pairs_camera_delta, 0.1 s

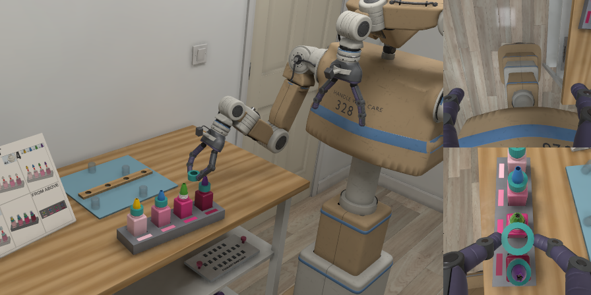R -83 80 1637, -49 87 6, -59 -38 71, 33, tips 0 -24 146, 0 25 146. L 316 -95 1399, -7 90 44, -71 -35 61, 126, tips 0 75 146, 0 -74 147. Base. Camera 973, 7 -90 -44

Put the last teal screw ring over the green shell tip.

R: position x=-7 y=+2 z=-5 grip=-15 thumb thumb_x=+0 thumb_y=+8 thumb_z=-2 index index_x=+0 index_y=-12 index_z=-3 | L: position x=+0 y=+0 z=+0 | base forward=+0 left=+0 turn_left=+0.0
